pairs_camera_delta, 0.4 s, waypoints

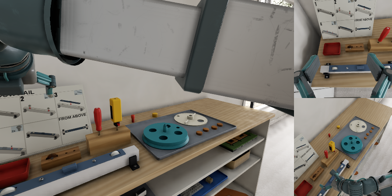R -287 -14 344, -49 36 79, 83 -8 55, 96. Base. Camera 397, -1 -97 -25

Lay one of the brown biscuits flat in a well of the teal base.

position x=+48 y=+3 z=+36 rotation rx=-1.5 ry=+1.7 rz=-0.3 grip=-40 | base forward=+0 left=+0 turn_left=+0.0
